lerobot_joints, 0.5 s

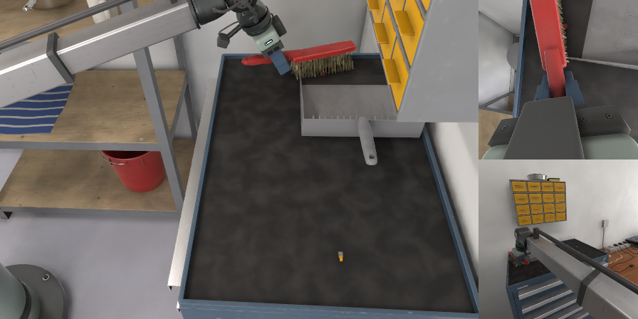R joints -63 101 234 260 0 -76 -1, 529 954 40, 19 39 -90, 90 -44 0, 26. Camera 1136 344 644, -54 41 -74, 65 76 -6
{"j1.pos": -63.2, "j2.pos": 101.4, "j3.pos": 233.8, "j4.pos": 259.5, "j5.pos": 0.3, "j6.pos": -76.0, "j7.pos": -0.7, "grip.pos": 28}

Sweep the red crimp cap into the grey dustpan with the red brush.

{"j1.pos": -62.9, "j2.pos": 101.4, "j3.pos": 248.6, "j4.pos": 274.1, "j5.pos": -2.0, "j6.pos": -77.2, "j7.pos": 4.4, "grip.pos": 0}
